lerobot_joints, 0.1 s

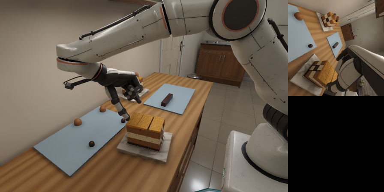R joints -23 37 73 -82 133 43, 566 100 186, -51 -12 -85, 21 -98 1, 72, tips 21 2 176, 21 130 178, 9 62 105, -14 57 93, -31 55 84. Torso joints 537. Base. Camera 261 506 509, 46 -75 -47, -85 -52 -1
{"j1.pos": -23.5, "j2.pos": 37.3, "j3.pos": 73.1, "j4.pos": -81.6, "j5.pos": 133.3, "j6.pos": 42.9, "grip.pos": 53, "thumb_x.pos": 20.8, "thumb_y.pos": 2.3, "thumb_z.pos": 176.2, "index_x.pos": 21.3, "index_y.pos": 130.0, "index_z.pos": 178.0, "middle_x.pos": 8.6, "middle_y.pos": 61.8, "middle_z.pos": 105.0, "ring_x.pos": -14.1, "ring_y.pos": 57.3, "ring_z.pos": 93.4, "little_x.pos": -30.6, "little_y.pos": 55.4, "little_z.pos": 84.4, "t1.pos": 537.4, "forward.pos": 0.0, "left.pos": 0.0, "turn_left.pos": 0.0}

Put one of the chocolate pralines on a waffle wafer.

{"j1.pos": -23.2, "j2.pos": 36.9, "j3.pos": 73.3, "j4.pos": -80.4, "j5.pos": 130.8, "j6.pos": 45.1, "grip.pos": 43, "thumb_x.pos": 21.3, "thumb_y.pos": 14.5, "thumb_z.pos": 176.2, "index_x.pos": 21.3, "index_y.pos": 119.3, "index_z.pos": 178.0, "middle_x.pos": 8.6, "middle_y.pos": 61.8, "middle_z.pos": 104.6, "ring_x.pos": -14.2, "ring_y.pos": 57.3, "ring_z.pos": 93.5, "little_x.pos": -30.4, "little_y.pos": 55.8, "little_z.pos": 84.3, "t1.pos": 537.4, "forward.pos": 0.0, "left.pos": -0.1, "turn_left.pos": 0.0}
